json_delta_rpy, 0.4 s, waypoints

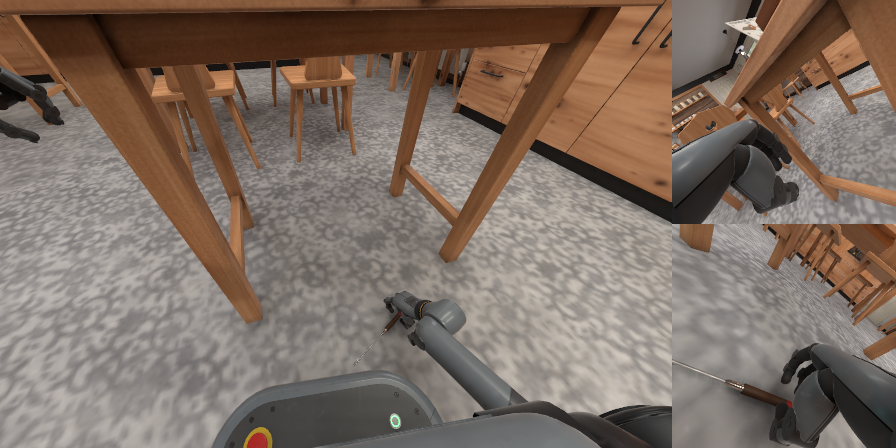R 406 -255 28, 0 1 -100, 94 35 0, 14, tips 17 25 107, 26 68 109, 6 44 75, -13 40 66. L 584 442 623, 29 -18 -94, -80 49 -34, 26, tips 17 -25 123, 25 -68 125, 6 -68 124, -13 -40 67. Base. Camera 130 -11 776, 70 -9 -71, -13 -99 0

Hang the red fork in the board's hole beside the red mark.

{"right": {"position": {"x": 0.1, "y": -1.0, "z": -32.6}, "rotation": {"roll": 0.0, "pitch": -0.1, "yaw": 0.0}, "thumb": {"thumb_x": 0.2, "thumb_y": 0.9, "thumb_z": 0.7}, "index": {"index_x": -0.1, "index_y": -1.2, "index_z": 0.8}, "middle": {"middle_x": 0.0, "middle_y": 0.1, "middle_z": 0.0}, "ring": {"ring_x": -0.2, "ring_y": 0.0, "ring_z": 0.1}}, "left": {"position": {"x": 0.1, "y": 0.0, "z": -0.3}, "thumb": {"thumb_x": 0.1, "thumb_y": 0.0, "thumb_z": 0.0}, "index": {"index_x": 0.4, "index_y": 0.3, "index_z": 0.0}, "middle": {"middle_x": 0.0, "middle_y": 0.0, "middle_z": 0.5}, "ring": {"ring_x": -0.2, "ring_y": 0.0, "ring_z": 0.1}}}
